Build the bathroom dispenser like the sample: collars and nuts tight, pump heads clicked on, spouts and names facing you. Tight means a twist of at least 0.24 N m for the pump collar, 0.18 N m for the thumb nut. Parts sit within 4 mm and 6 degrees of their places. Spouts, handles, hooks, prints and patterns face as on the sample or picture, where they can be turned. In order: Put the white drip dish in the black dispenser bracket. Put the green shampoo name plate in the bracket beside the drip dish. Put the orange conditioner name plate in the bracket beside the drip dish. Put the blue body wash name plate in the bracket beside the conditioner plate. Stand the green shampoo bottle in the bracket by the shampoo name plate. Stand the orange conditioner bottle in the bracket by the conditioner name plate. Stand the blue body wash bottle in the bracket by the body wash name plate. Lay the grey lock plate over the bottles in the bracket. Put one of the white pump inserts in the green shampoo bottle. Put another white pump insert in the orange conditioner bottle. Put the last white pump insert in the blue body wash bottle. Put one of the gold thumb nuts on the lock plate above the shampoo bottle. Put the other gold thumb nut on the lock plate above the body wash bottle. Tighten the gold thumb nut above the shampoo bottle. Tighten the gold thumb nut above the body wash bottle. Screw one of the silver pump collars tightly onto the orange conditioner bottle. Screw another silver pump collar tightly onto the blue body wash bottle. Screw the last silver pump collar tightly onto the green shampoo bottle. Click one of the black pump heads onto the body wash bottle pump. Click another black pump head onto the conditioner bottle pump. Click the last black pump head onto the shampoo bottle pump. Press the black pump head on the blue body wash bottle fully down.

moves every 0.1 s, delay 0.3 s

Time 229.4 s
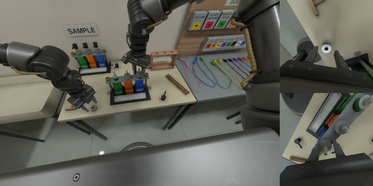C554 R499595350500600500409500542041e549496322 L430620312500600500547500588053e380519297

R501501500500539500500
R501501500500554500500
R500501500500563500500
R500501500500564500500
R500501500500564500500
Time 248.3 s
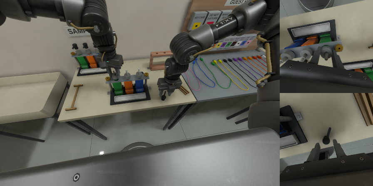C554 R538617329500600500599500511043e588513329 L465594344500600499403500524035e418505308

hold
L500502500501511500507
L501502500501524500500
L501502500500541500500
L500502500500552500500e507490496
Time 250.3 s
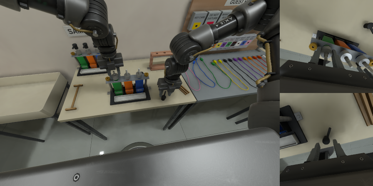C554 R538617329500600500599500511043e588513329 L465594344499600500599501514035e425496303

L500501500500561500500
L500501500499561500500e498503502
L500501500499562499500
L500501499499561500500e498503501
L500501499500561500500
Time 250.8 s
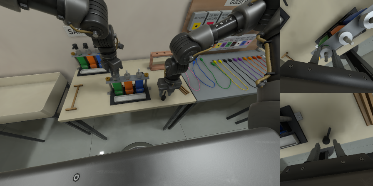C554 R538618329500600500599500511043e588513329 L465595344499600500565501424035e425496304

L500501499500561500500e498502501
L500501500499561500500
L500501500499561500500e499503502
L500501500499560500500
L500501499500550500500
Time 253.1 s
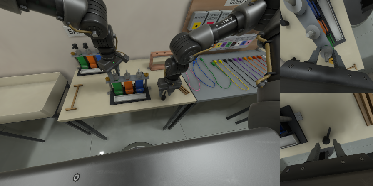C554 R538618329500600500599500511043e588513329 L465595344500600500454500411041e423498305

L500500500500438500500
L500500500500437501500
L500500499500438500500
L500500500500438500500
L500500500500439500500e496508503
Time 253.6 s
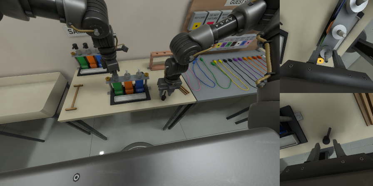C554 R538618329500600500599500511043e588513329 L465595344500600500551500414041e419504307

L500500500500438500500e501501500
L500500500500438501500
L500500499500438500500e501498499
L500500499500437500500
L499500500500438500500e499500500
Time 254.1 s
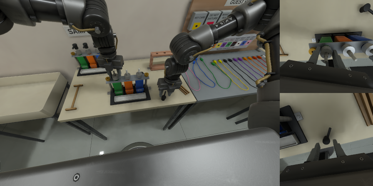C554 R538618329500600500599500511043e589513329 L465595344500600500600500498041e417508309

L500500500500438500500e501500500
L500500500500438500500
L501500499500438500500e501498499
L500500499500438500500
L500499500500439500500e502497499
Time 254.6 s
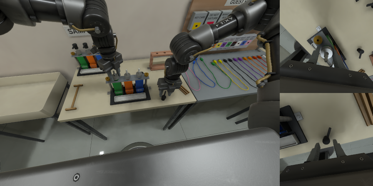C554 R538617329500600500599500511043e589513329 L465595344500600500554500584041e417508309

L500500500500438500500e500499500
L500500500500438500500e501499500
L500500500500438500500e501499500
L500500500500440500500
L500499500500450500500
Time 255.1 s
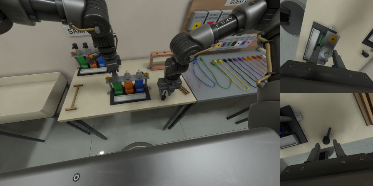C554 R538617329500600500599500511043e589513329 L465595344500600500457500590041e417508309

L500500499500464500492
L499500500500490500500e500500500
L499500500500515500500
L500500500500540500500
L500500499500554500500e505489496
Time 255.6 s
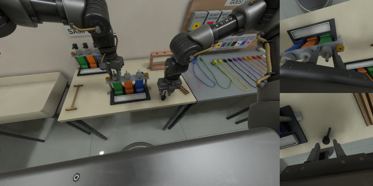C554 R538618329500600500599500511043e588513329 L465595344500600500403500525041e417510310

L500500500500561500497
L500500500500563500500
L500500500500563500500e507488494
L500500500500564500500
L500500499500564500500
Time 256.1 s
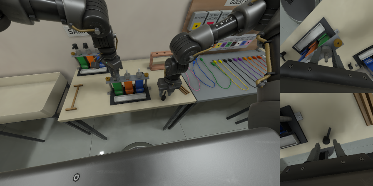C554 R538618329500600500599500511043e588513329 L465595344500600500434500575035e418506309

L500500499500563500500
L500500500500563500500e509487494
L500500500500563500500
L500500500500564500500
L500500499500563500500e504495497
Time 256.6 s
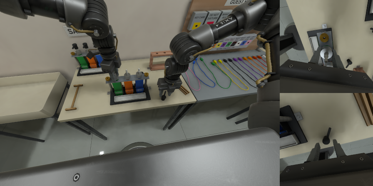C554 R538617329500600500599500511043e588513329 L465595344500600500532500595035e421501306

L500500499500563500500
L500500500500563500500e500500499
L500500500500563500500
L500500500499564500500e499502501
L500500500499563500500
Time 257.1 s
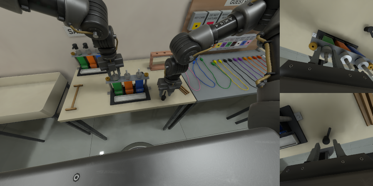C554 R538618329500600500599500511043e588513329 L465596344500600500598500521035e424497304

L500500500499563500500e497502502
L500500499500564499500
L500500499500563499500e497502501
L500500499500564500500e500500499
L500500500500563500500e499502501
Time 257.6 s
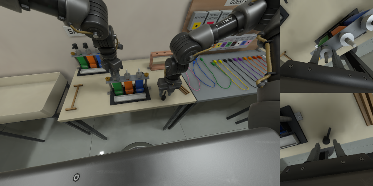C554 R538618329500600500599500511043e588513329 L465596344500600500568500426035e425496304

L500500500499563500500
L500500500499563500500e500500501
L500500499500563500500
L500500499500561500500
L500500499500553500500
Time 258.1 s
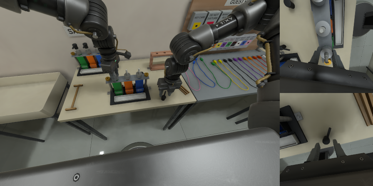C554 R538618329500600500599500511043e588513329 L465596344500600500471500404035e425496304

L500500500499539500500
L500499500499522500500
hold
L500499500500502500500
hold
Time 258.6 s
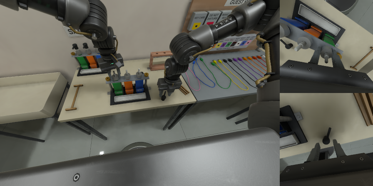C554 R538618329500600500599500511043e588513329 L465596344500600500407500463035e427494303

hold
L500500500500488500506
L500500500500475500500
L500500499500457500500
L500500499500446500500
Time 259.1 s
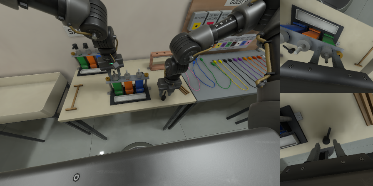C554 R538618329500600500599500511043e588513329 L465596344500600500404500471035e427494302

L500500499500439500500
L500500500500438500500
L500500500500437500500
L500500500500437500500
L500500500500437500500e494510504
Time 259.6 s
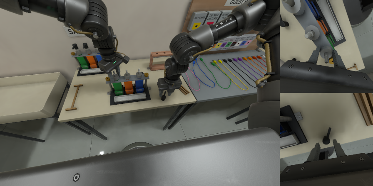C554 R538618329500600500599500511043e588513329 L465596344500600500453500412041e424498304

L500500500500437500500
L500500500500437500500
L500499500500437500500
L500500500500437500500
L500500499500437500500
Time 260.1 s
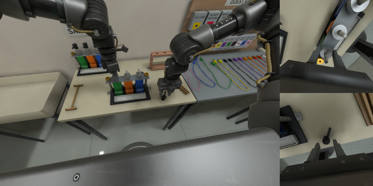C554 R538617329500600500599500511043e588513329 L465596344500600500551500414041e420503307

L500500499500436500500e498507504
L500500500500436500500e501500501
L500500500499437501500
L500500499500437500500e502498499
L500500499500437500500
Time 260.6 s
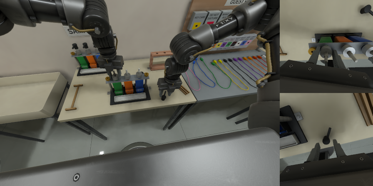C554 R538618329500600500599500511043e589513329 L465596344500600500600500501041e417509309

L499500500500437500500e500498499
L500500500500437500500e501500500
L500500500500437500500e501499500
L500500499500436500500e501499500
L500499500500437500500
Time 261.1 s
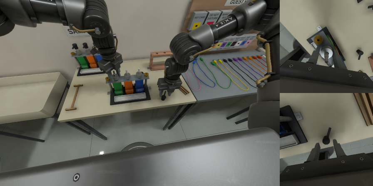C554 R538618329500600500599500511043e588513329 L465596344500600500551500586041e417509310

L500500500500436500500e501498499
L500500500500437500500
L500500500500437500500e501498499
L500500500500438500500e500500500
L500500500500448500500
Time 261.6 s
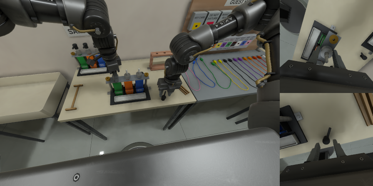C554 R538618329500600500599500511043e588513329 L465596344500600500451500587041e417509310

L500500499500461500500
L500500500500478500500
hold
L500499500
hold
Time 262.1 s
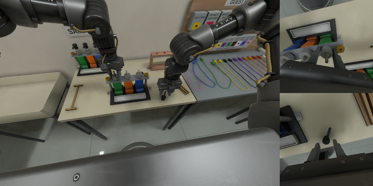C554 R538618329500600500599500511043e588513329 L465596344500600500402500522041e417509310

hold
hold
L500500500500511500491
L500500500500523500500e502494497
L500500500500539500500
L500500499500550500500
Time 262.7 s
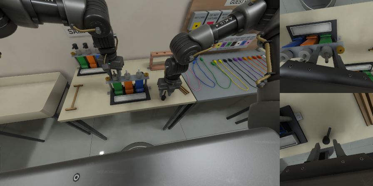C554 R538618329500600500599500511043e588513329 L465596344500600500402500519041e417510310

L500500499500557500500e505489496
L500500500500559500500
L500500500500560500496
L500500500500559500500e508489495
L500500500500559500500
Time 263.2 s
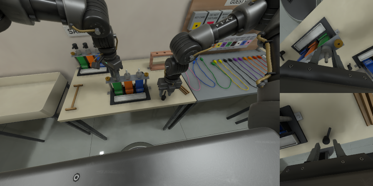C554 R538617329500600500599500511043e588513329 L465596344500600500432500573035e418506309

L500500500500559500500
L500500500500558500500e508489494
L500500500500558500500
L500500499500559500500
L500500499500560500500
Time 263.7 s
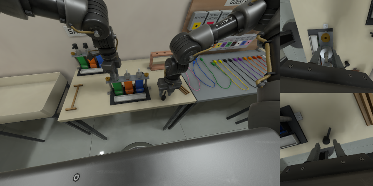C554 R538618329500600500599500511043e588513329 L465596344500600500522500598035e421501306

L500500500500560500500e504496498
L500500500500559500500e500500501
L500500500499558500500
L500500500499559500500e499501501
L500500499500559500500
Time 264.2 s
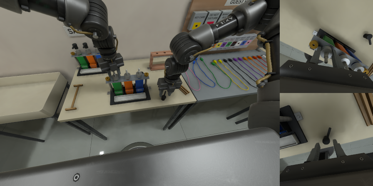C554 R538617329500600500599500511043e588513329 L465596344500600500593500537035e424497304

L500500499500559500500e499500499
L500500499500559500500e499501500
L500500500499559500500
L500500500499559500500e499501501
L500500500499559500500
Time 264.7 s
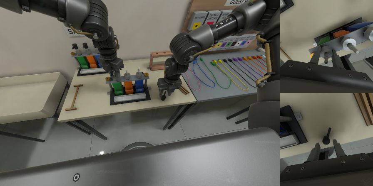C554 R538618329500600500599500511043e588513329 L465596344500600500584501445035e425497304

L500500499500559500500e498502501
L500500499500559500500
L500500499499559500500e498502501
L500500500499557500500
L500500500499548500500
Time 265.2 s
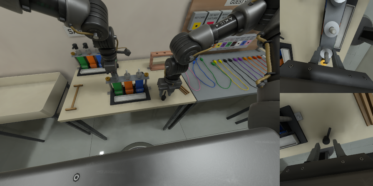C554 R538618329500600500599500511043e588513329 L465596344500600500502500400035e425497304

L500500500500539500500
L500500499500532500500
L500500499500530500500
L500500500499530500500
L500500500499528500500
